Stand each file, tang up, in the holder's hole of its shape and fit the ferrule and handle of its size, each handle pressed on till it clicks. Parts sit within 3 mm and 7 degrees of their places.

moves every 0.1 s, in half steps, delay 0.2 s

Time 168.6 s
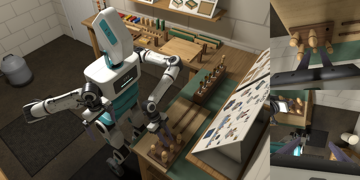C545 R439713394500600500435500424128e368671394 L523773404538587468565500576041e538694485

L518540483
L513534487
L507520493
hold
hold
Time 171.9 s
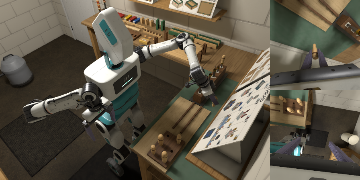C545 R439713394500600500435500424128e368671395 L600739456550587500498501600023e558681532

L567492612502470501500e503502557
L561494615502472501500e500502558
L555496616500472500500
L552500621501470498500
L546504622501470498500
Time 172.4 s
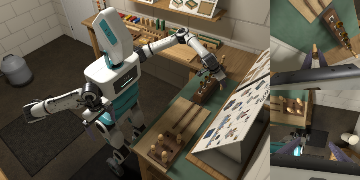C545 R439713394500600500435500424128e368671394 L618737487547587514471500596023e559683549

L538508624500470500500
L531512626502470501500
L527514626503472499500
L524516626501472498500
L521516627501472498500e485518552
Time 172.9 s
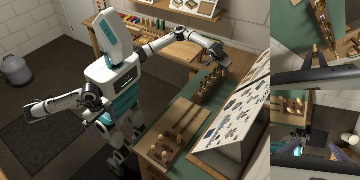C545 R439713394500600500435500424128e368671394 L628739521541587527446500584023e557689566

L520516621500472500500
L517516608500474500500
L513524578502482501500
L507530548503490499500
L501520520
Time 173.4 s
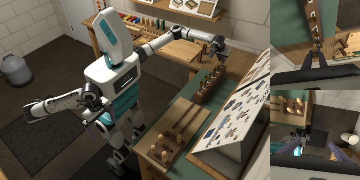C545 R439713394500600500435500424128e368671394 L634744553533587536426500568023e553694577

L501506503
hold
hold
L500500500
hold
hold
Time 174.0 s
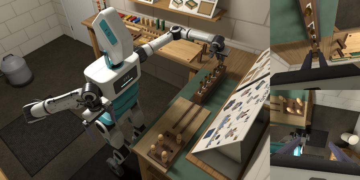C545 R439713394500600500435500424128e368671394 L634747558533587538425500566023e553695578

L500502500
L502506501
L501510503
L501510503
L500510500
L500510500
hold
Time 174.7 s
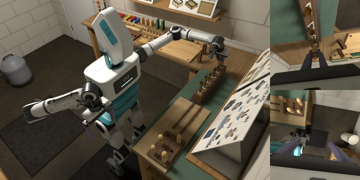C545 R439713394500600500435500424128e368671395 L634749558533587538425500566023e553696578

L500502500
hold
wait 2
L500518500
L500536500
L500538500
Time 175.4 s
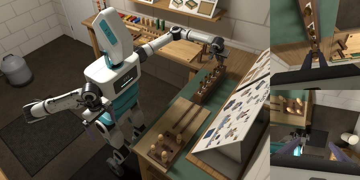C545 R439713394500600500435500424128e368671394 L634751558533587538425500566023e553697579

L500528500
L498522499
L498520499
L501522503
L501522503
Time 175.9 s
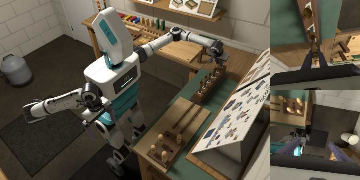C545 R438713394500600500435500424128e368671394 L634757557534586538425500566023e553698579

hold
hold
L501510503
L501502503499500502514
L502500501
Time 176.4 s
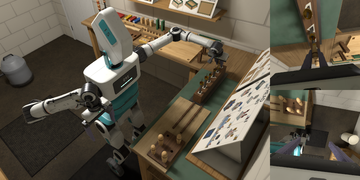C545 R439713394500600500435500424128e368671394 L634757558534586539425500566023e553698579

hold
hold
hold
hold
hold
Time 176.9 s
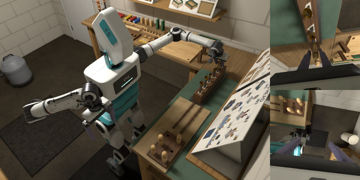C545 R439712394500600500435500424128e368671395 L634757558533586538425500566037e553698579

hold
L491472489
L478446476497500501508
L464438460496498502500e499478494
L452440446495498504500e499472490
L438444430490498508500e502474487
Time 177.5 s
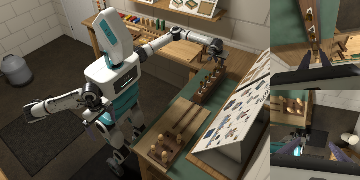C545 R439712394500600500435500424128e368671395 L630748553532587537424500565037e553696579

L427448418486496510500e502472482
L422450412485494512500
L420450411485494512500
L418454410485496512500
L417458409484496513500e503466466
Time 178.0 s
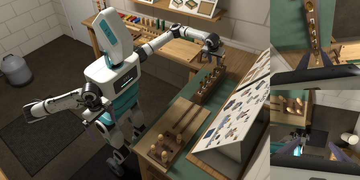C545 R439713394500600500435500424128e369671395 L610733531525593527422502563045e554688573

L416464406484496513500e499456466
L416472403482496512500e498460463
L414480402482494512500e501470462
L412488401482494512500e503478459
L412496401482496512500e503482459
